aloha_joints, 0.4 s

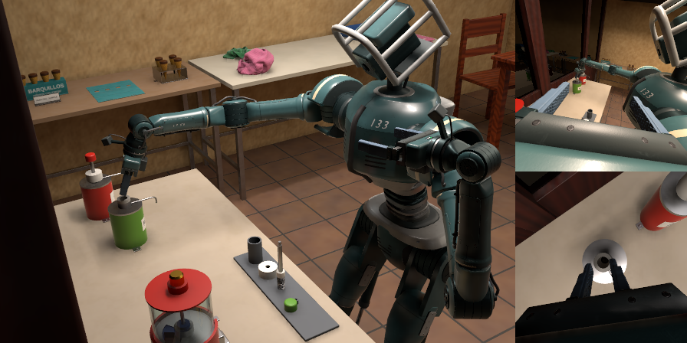R joints 77 46 -66 49 -113 74 20, 647 -481 990, 35 -12 -93, -32 -95 0, 31. L joints 31 39 42 137 -50 88 -3, 243 216 1300, 24 -97 -7, -97 -23 -8, 110. Torso joints 433. Base. Camera 935 1022 1751, -40 -80 -44, -88 47 -5
[0.536, 0.673, 0.729, 2.395, -0.866, 1.540, -0.052, 1.00, 1.344, 0.806, -1.160, 0.860, -1.979, 1.289, 0.354, 0.28, 0.433, 0.000, 0.000, 0.000]

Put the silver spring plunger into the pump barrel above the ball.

[0.539, 0.675, 0.728, 2.394, -0.865, 1.539, -0.050, 1.00, 1.343, 0.958, -1.187, 1.304, -1.936, 1.391, 0.513, 0.28, 0.433, 0.000, 0.000, 0.000]
